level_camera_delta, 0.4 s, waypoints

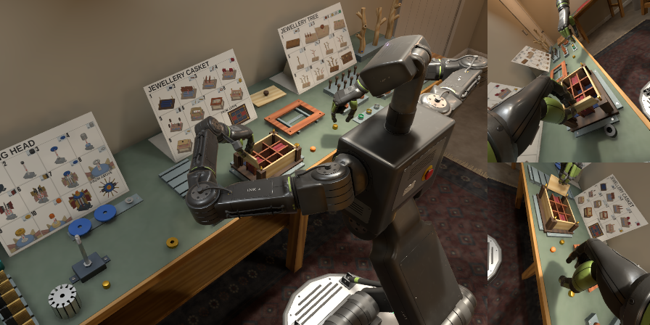R 353 997 1352, -2 100 1, -100 -2 -3, 18, tips 15 24 124, 16 70 126, 6 43 74, -10 40 66, -22 39 59. L -2 998 1171, 17 98 14, -68 22 -70, 3, tips 15 -36 125, 24 -54 126, 6 -55 126, -9 -40 64, -21 -40 58. Base. Camera 1125, -1 67 75, 100 1 0

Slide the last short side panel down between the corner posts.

R500500499500501500501t500501500i500500500m500501500r500500500l500500500 L506502505490501512497t500496500i500502500m501502500r500500500l499500501 B500500500
